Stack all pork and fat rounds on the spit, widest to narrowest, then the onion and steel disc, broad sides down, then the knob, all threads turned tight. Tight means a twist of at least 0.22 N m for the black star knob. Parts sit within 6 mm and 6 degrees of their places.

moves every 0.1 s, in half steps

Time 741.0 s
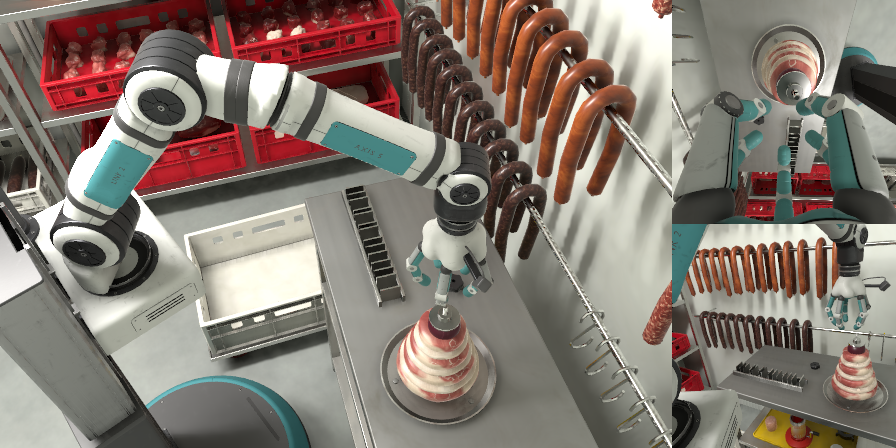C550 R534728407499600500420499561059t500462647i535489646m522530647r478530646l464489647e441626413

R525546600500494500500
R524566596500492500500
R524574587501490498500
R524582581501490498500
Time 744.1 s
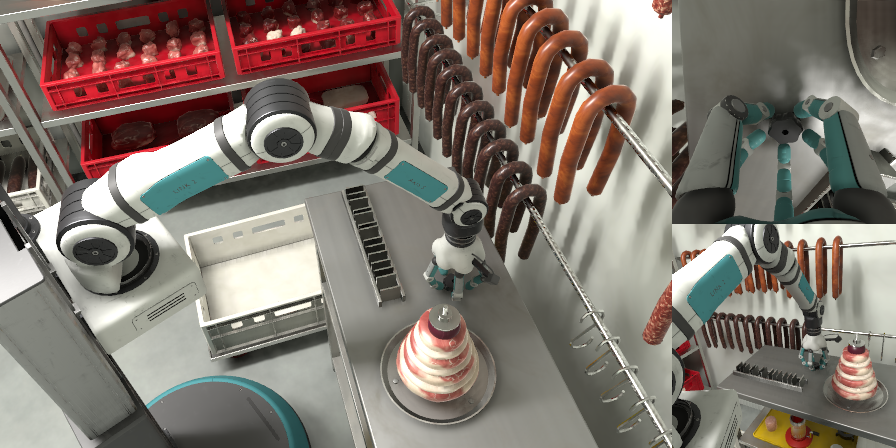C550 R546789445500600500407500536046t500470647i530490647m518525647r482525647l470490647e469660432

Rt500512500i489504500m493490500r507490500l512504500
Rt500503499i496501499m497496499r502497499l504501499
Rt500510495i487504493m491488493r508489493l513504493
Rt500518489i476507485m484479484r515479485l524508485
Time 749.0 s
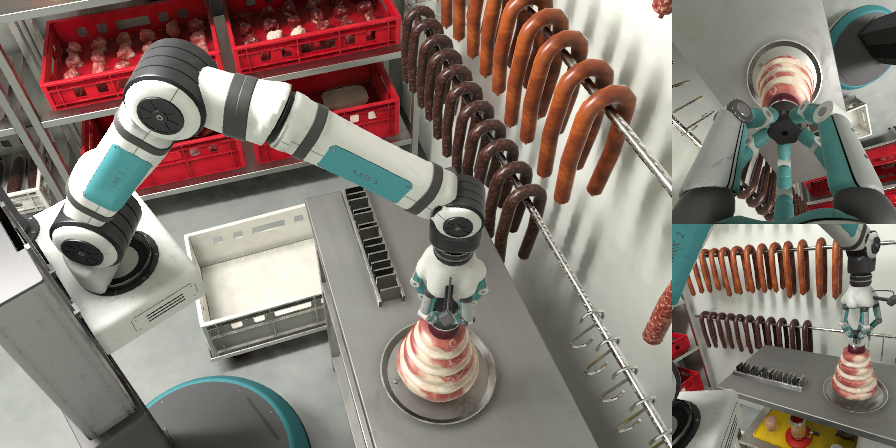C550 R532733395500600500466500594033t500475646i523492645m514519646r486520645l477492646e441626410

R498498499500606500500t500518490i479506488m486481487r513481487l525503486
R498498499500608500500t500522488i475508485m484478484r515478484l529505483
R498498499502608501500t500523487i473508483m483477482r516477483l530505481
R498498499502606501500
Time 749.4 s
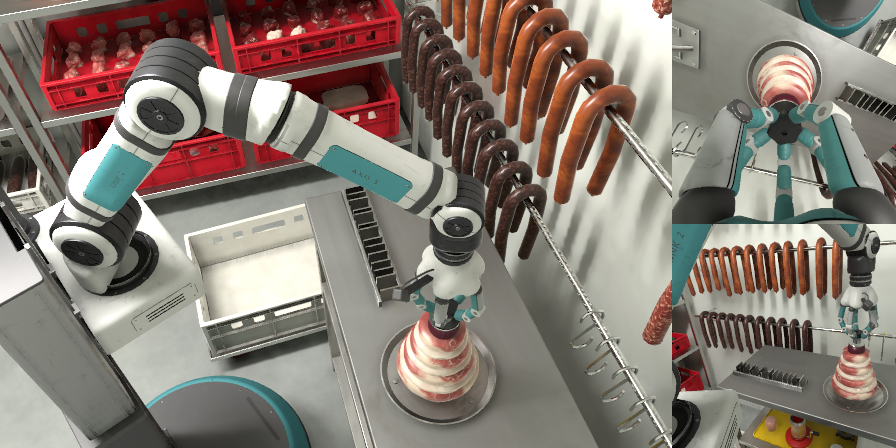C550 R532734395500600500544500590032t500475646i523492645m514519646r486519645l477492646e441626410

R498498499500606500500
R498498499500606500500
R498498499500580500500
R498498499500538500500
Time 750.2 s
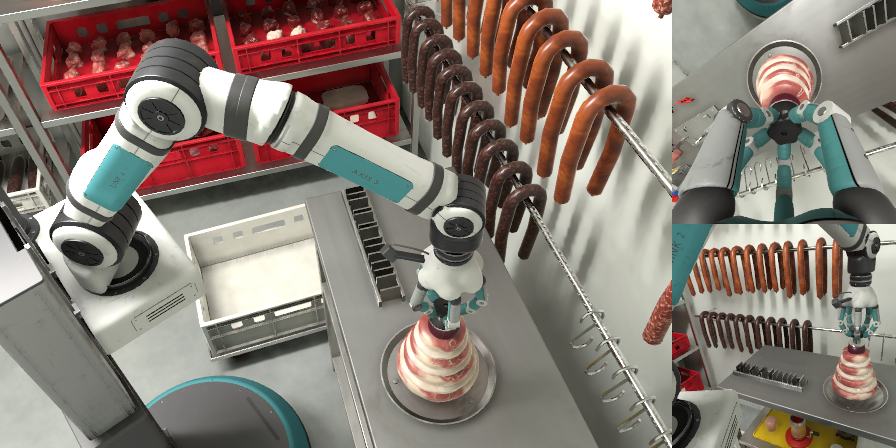C550 R532734395500600500594500535032t500475646i523492645m514519645r486519645l476492645e441626410

R478498504t500499500i500499500m501500500r501500500l500499500
R469498508i501499500r501500500l500499500
R459498512t500498500m501499499r501499499
R454500508501498502500t500497500i502499500m501498499l502499499
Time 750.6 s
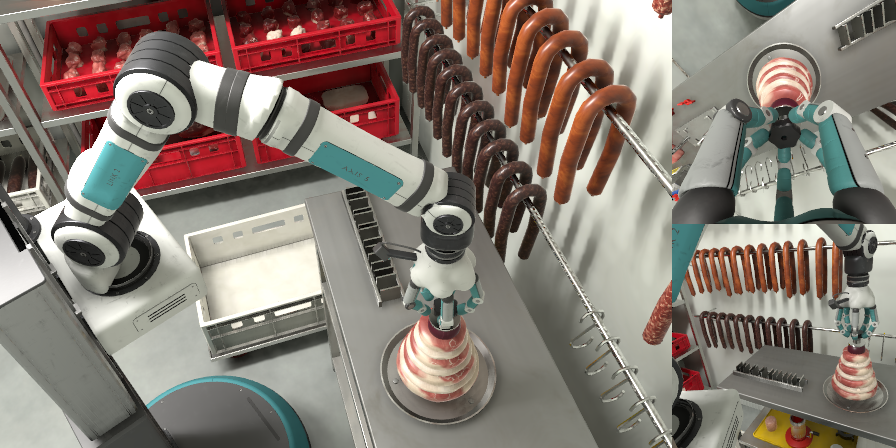C550 R529733396501600500594499535045t500475646i523492645m516523647r479530649l474492646e437624411

R448502486501488502500t500496500i504499500m502499498r506492496l498499499
R445504464501478504500t500492501i508498501m504505500r508488495l493498500
R435504472501474504500t500489501i511497501m506509501r508485494l489497501
R435504495501474502500t500488501i513496501m507511501r509490494l487496501
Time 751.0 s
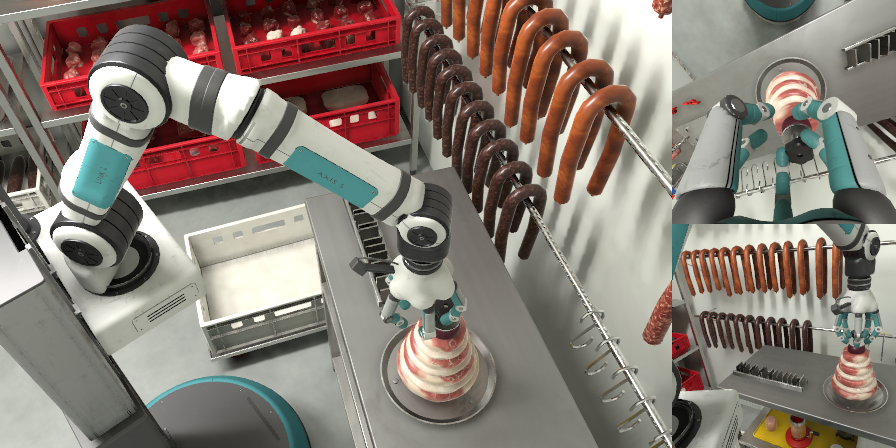C550 R519733391501600500589499546053t500467646i530490646m519525646r476529647l470490646e431620409

R455500521499474502500t500488500i513496501m508511501r502502497l487496501
R476500535499474502500t500488500i513496500m508511500r493511501l488496500
R504500538499472502500t500488500i513496500m507511500r490514503l488496500
R529500531500472500500m505508500r491512502l491497500
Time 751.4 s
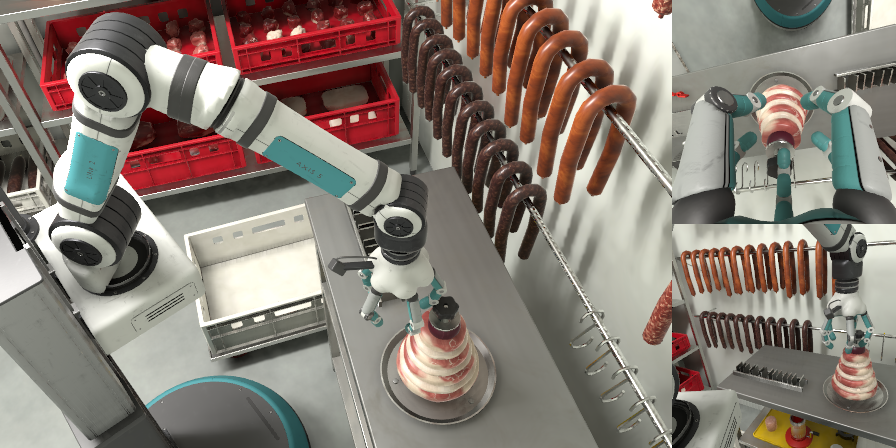C550 R513733397500600500578500563077t500452647i545485646m528538647r474535645l455485647e427618412

R548500507500474500500t500495500
R553500481500476500500r495507501
R544500454500476500500r494506501
R526500436500474500500r492504501
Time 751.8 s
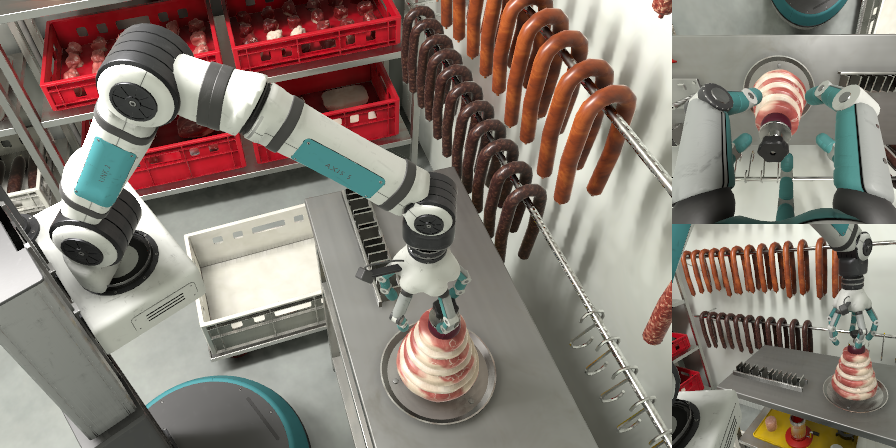C550 R523734395500600500564500577090t500447647i550483646m531542647r473546646l450484647e435622410

R498498433500474500500r494501500
R471498440500476500500r496496500
R454498465501476498500r499493500
R448500492500476500500r502492500
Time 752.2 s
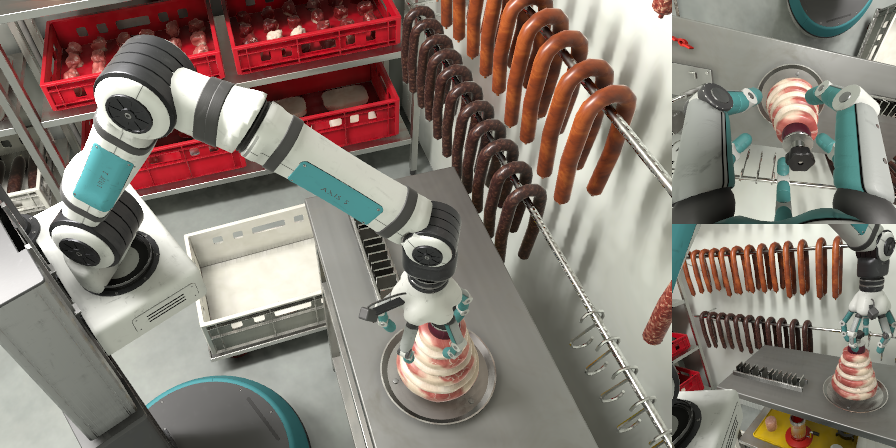C550 R520734383500600501548499588095t500447647i550483646m531542647r462548647l450484647e434622406

R457498520498474499500r506493500
R475500539498472499500r507495500
R506502547499472502500r506501500
R534502542499472502500r503507501
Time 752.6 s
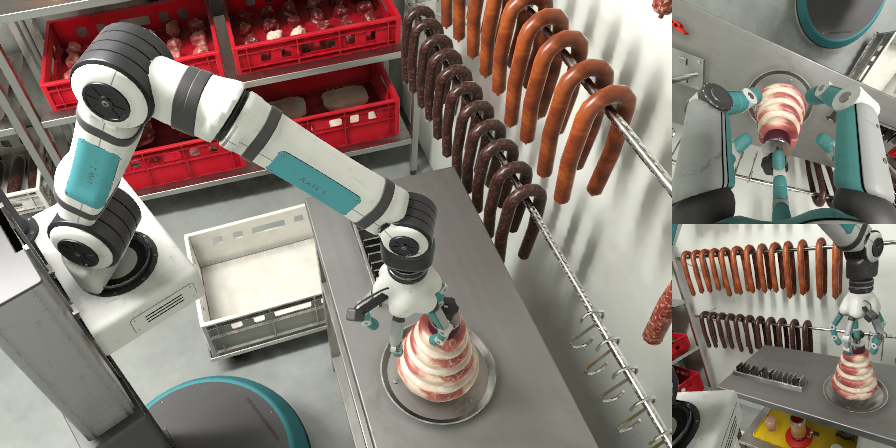C550 R516733389501600500530500595083t500447647i550483646m531542647r470531645l450484647e430619409

R555504519499474502500r498511502
R564504493500474500500r494514503
R556502463500474500500r491511502
R539500442500476500500r490505501
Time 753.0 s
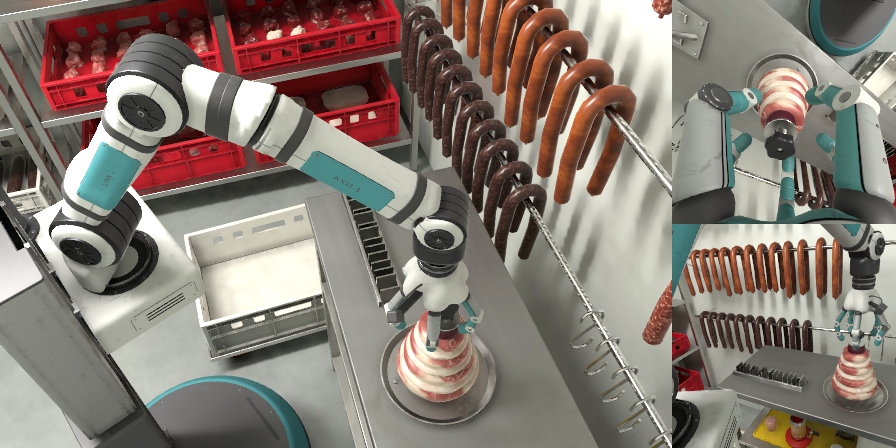C550 R527734389500600500510500599092t500447647i550483646m531542647r472549647l450484647e438625408

R507498436500476500500r494499500
R480498443501476498500r499496500
R459498466500474500500r502492500
R452498493498474499500r507492500
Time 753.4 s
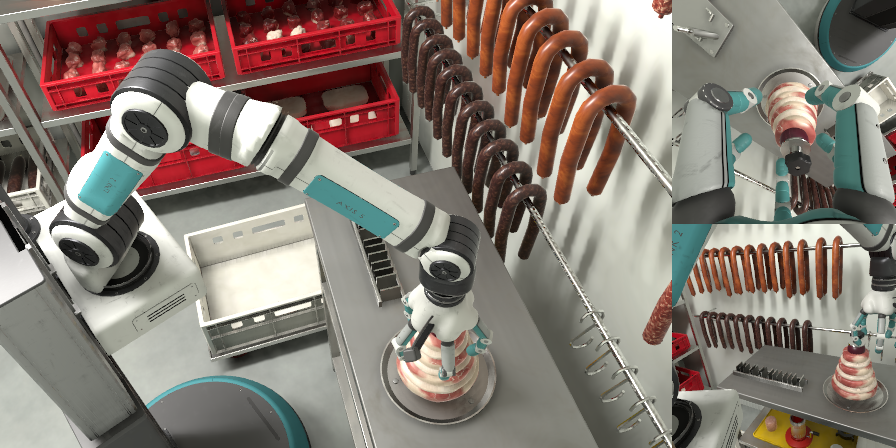C550 R526734377500600501492499600096t500447647i550483646m531542647r458547647l450484647e438625403

R460498524498474499500r509493500
R475502547499472502500r508500500
R506504553499472502500r504506500
R535504547499472502500r500511501
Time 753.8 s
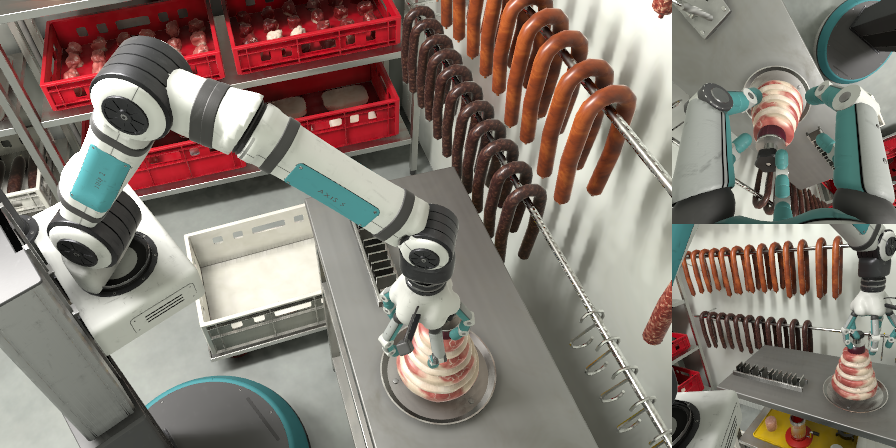C550 R521734384500600500473500596083t500447647i550483646m531542647r474535645l450484647e435623406

R559502526500472500500r497511501
R568502502500474500500r493509501
R559500475500476500500r494506501
R542500453498476499500r496500501
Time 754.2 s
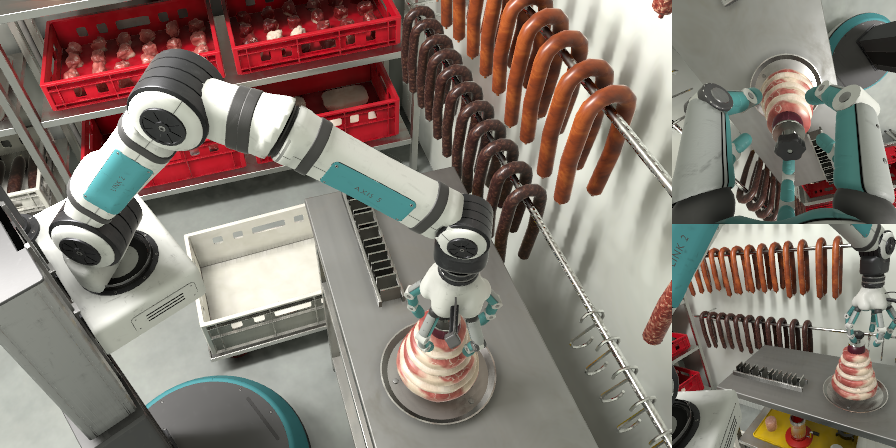C550 R534734386499600500454499589094t500447647i550483646m531542647r470552646l450484647e444629406

R513498444499474498500r499496501
R485500448501474498500r502490500
R463500469500474500500r507487500
R450500495498474499500r511489500
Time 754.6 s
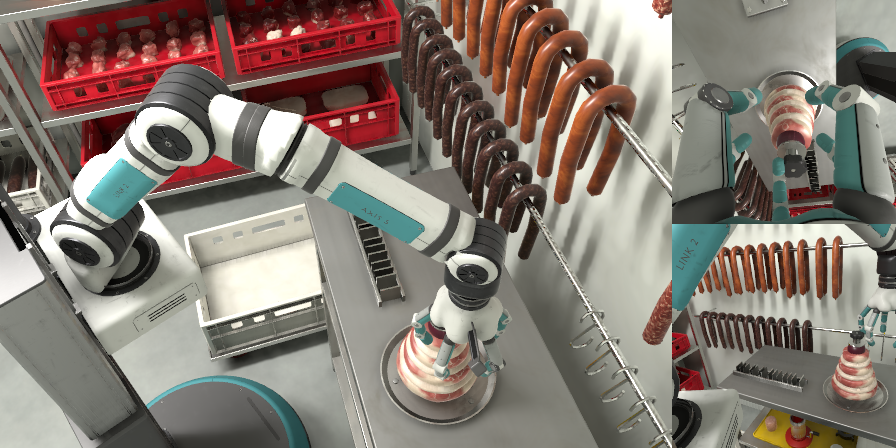C550 R535734376500600501439500579093t500447647i550483646m531542647r459540646l450484647e444630402

R455500527498472499500r513499500
R474502549498470501500r508506501
R507504560499470502500r501508501
R533502555500472500500r497509502
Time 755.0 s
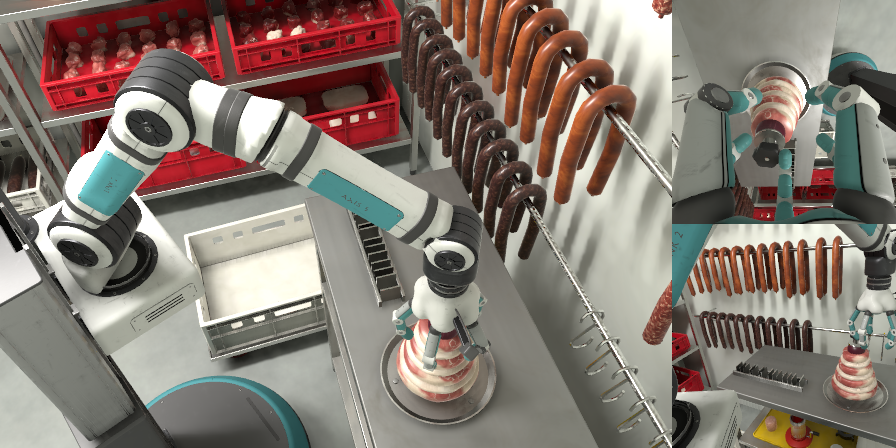C550 R529734383500600500424500565083t500447647i550483646m531542647r477537645l450484647e441627405

R555502536500474500500r493508502
R564500517498478499500r492506501
R545500504498486499500r494499500
Rr498495500
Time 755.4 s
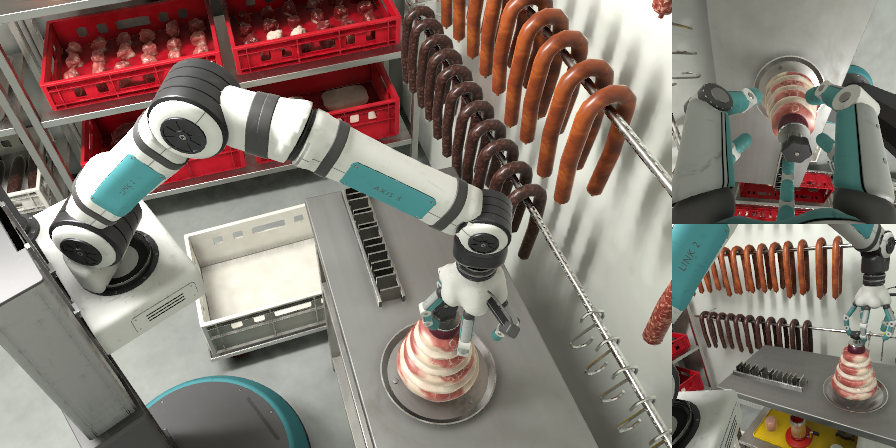C550 R540735388499600500414499551095t500447647i550483646m531542647r470552647l450484647e448632407

Rr499493500
R496496499501502498500r500491500
R501498496r500489499
R510498480r501489499
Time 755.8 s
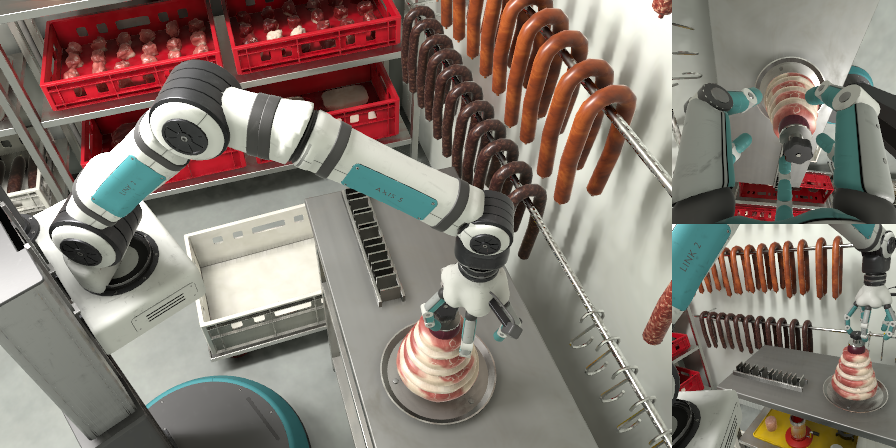C550 R541734388500600500414500552093t500447647i550483646m531542647r466547647l450484647e448633406

R516498463r503491499
R502498455r503495500
R485498457
R466498466r503498500
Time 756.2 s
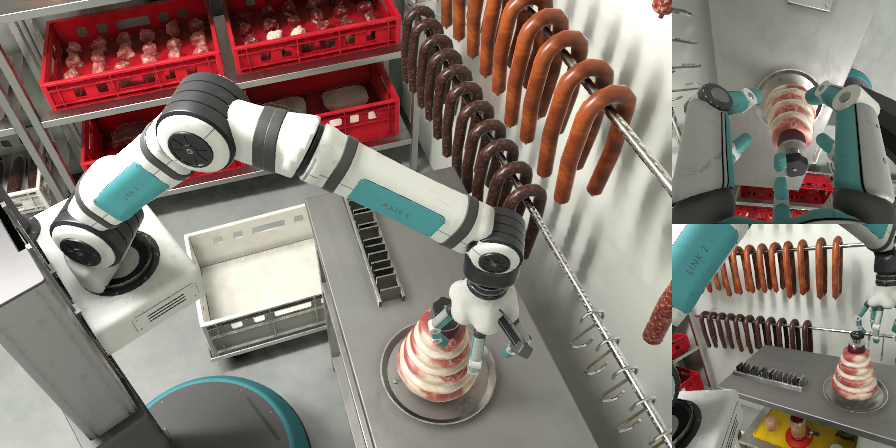C550 R542734379500600500415500552088t500447647i550483646m531542647r466537646l450484647e450634403

R453498483r502500500
R448498507r502503500
R453500527r501508501
R470502544r499511502
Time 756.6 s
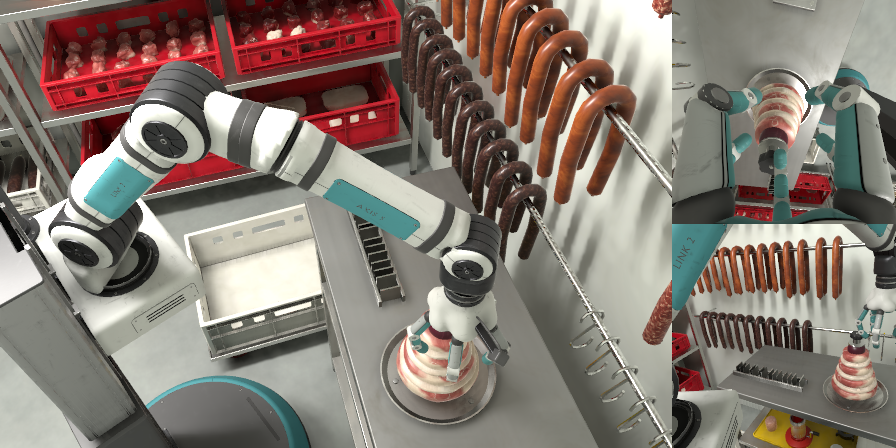C550 R533734378500600500415500552082t500447647i550483646m531542647r473532645l450484647e443629403

R487502548r497514502
R498502537r493514502
Rr491511501
Rr492508500
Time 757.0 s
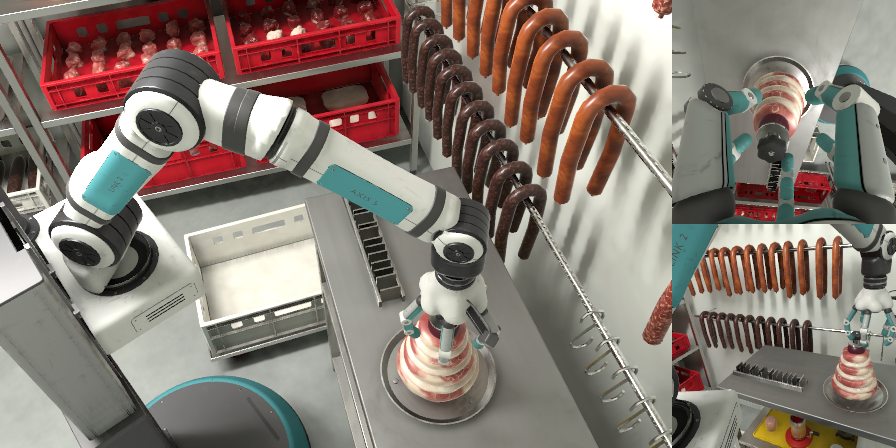C550 R532734385500600500414500551091t500447647i550483646m531542647r472547647l450484647e442628406

Rr495503500
R497498503t500502500i499501500m499499500r498498500l502501500
R497498518t500505500i495502500m497496500r502492500l505502500
R497498534t500509500i492503500m495493500r505489500l508503500
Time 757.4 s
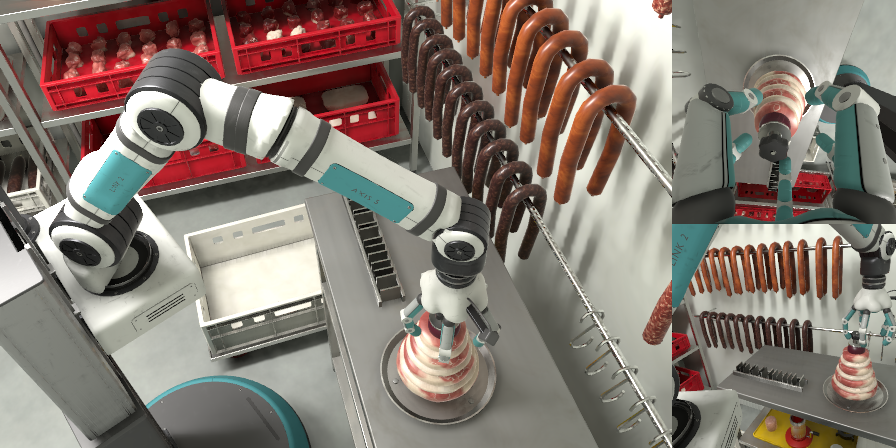C550 R532735387500600500414500552091t500449647i549484646m530542647r467547647l451484647e442628407

R497498541t500511500i490503500m494491500r506490500l510503500
R496498536t500511500i489504500m493490500r506490500l511503500
R497498526t500511500i489504500m493490500r506491500l512504500
R498496516t500511500i489504500m493490500r507490500l512504500
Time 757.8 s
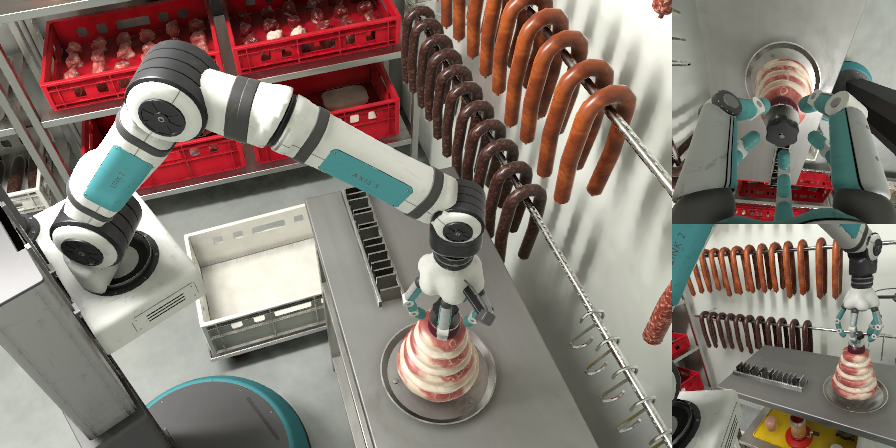C550 R532735394500600500414500552065t500462647i537488646m523531647r474536647l463488647e442627409

Rt500512500i489504500m493490500r507490500l512504500
R498498501t500512500i489503500m493490500r507490500l511504500
R496498499500506500500t500511500i489503500m493490500r507490500l511504500
R498498499500514500500t500505500i495501500m496495500r508490500l506502500
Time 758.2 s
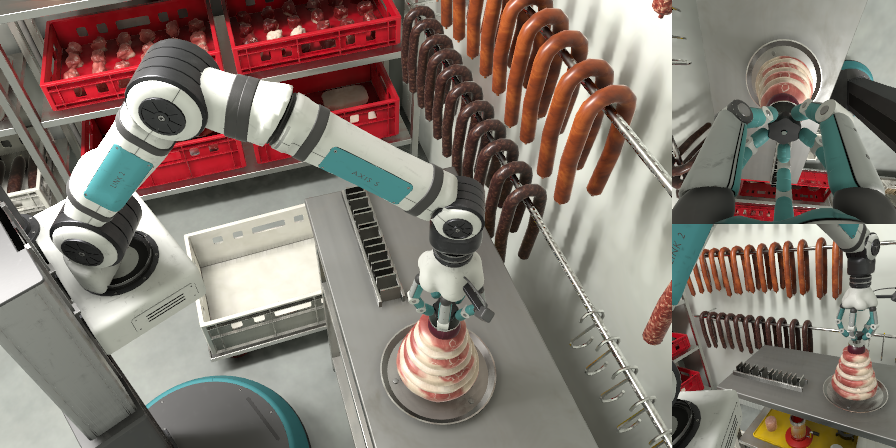C550 R532734395500600500415500553038t500475647i525492647m515521647r482525647l474492648e442627410

R496498501500528500500t500500499i495502500m499499499r504495499l500500499
R496500501500540500500t500506497i494502497m494493496r503495497l509502496
R496500499500552500500t500515493i483506491m487484490r509486491l520506490
R498498499500560500500t500523489i474510483m481477483r515478485l530509483
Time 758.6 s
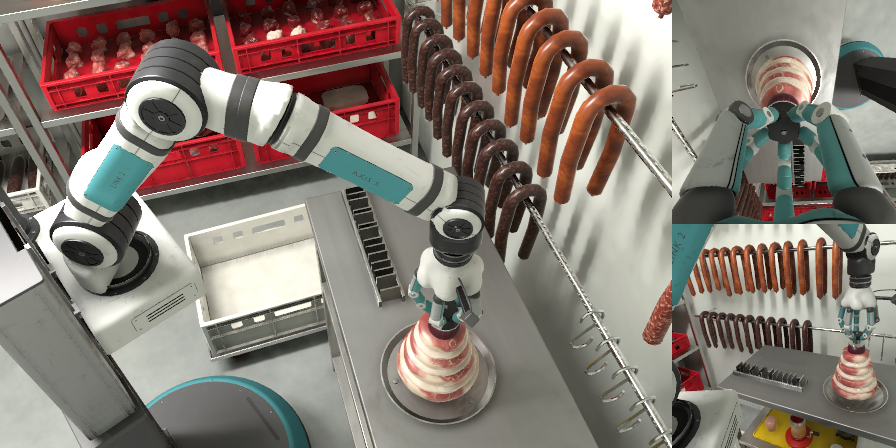C550 R532735395500600500433500575034t500476647i522491647m516519647r485522647l476493647e442627410

R498498501500562500500t500525486i470512479m478473478r518473480l534510478
R496498501501558498500
R496496501501538498500m475475477r515472480l532506479
Ri472516480m472478479r512472482l531503481
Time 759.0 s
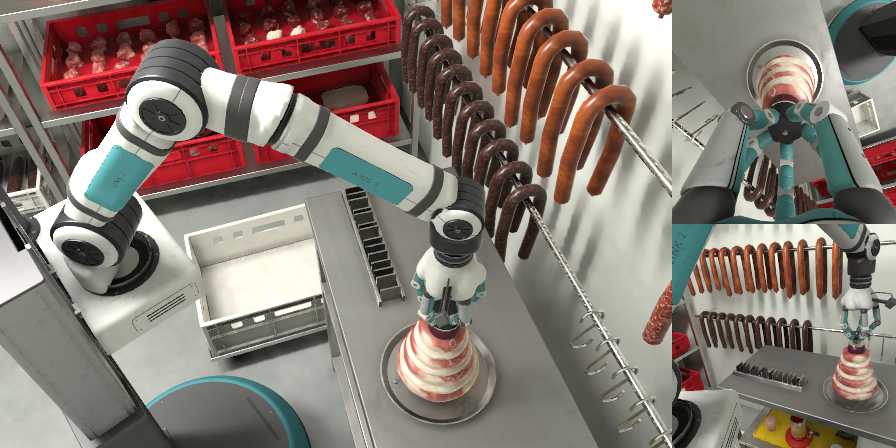C550 R532735395500600500466500594032t500478646i521489646m520515647r489522646l478497646e442627410

Rt500523487i472517480m470479479l531500481
R494496500500502500500t500522487i473518480m470480479r511473483l531499481
hold
hold
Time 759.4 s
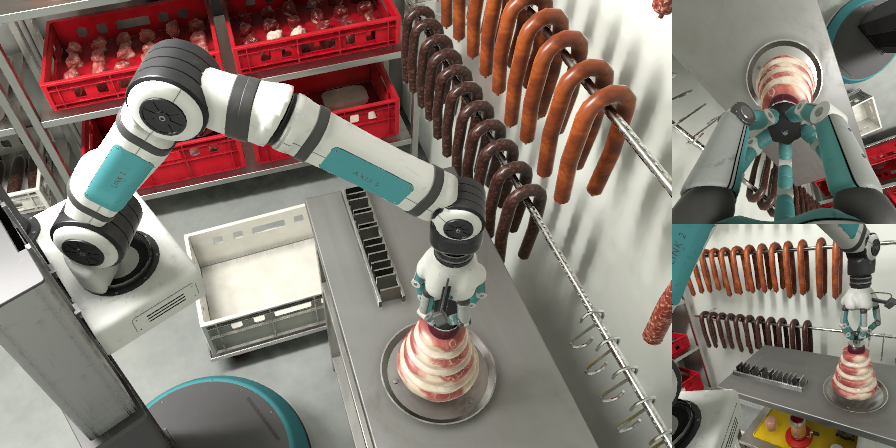C550 R532735395500600500467500594032t500478646i521490646m519516647r487521646l478496646e442627410

R496496501500544500500i474518480m470481479l531499481
R496496501500580500500
R496496501500562500500t501522487i474519480m469481479l531497481
hold
